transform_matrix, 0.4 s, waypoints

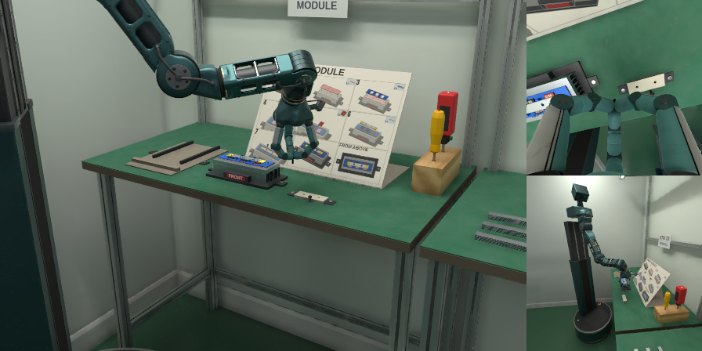R 524 31 883, 0 0 -100, -7 -100 0, 3, tips 0 -10 136, 9 5 137, -9 5 136. Base. Camera 159 -1182 1303, 22 91 -34, 97 -24 -1
matrix: 0.997 -0.074 0.003 0.524 -0.074 -0.997 0.002 0.031 0.003 -0.002 -1.000 0.883; gripper: 0.003; thumb: 0.000 -0.010 0.136; index: 0.009 0.005 0.137; middle: -0.009 0.005 0.136
base: 0.000 0.000 0.000

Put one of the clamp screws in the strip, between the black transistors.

matrix: 0.991 0.135 -0.006 0.451 0.135 -0.991 0.001 0.126 -0.005 -0.002 -1.000 0.887; gripper: 0.000; thumb: 0.000 -0.008 0.134; index: 0.006 0.004 0.135; middle: -0.005 0.003 0.134
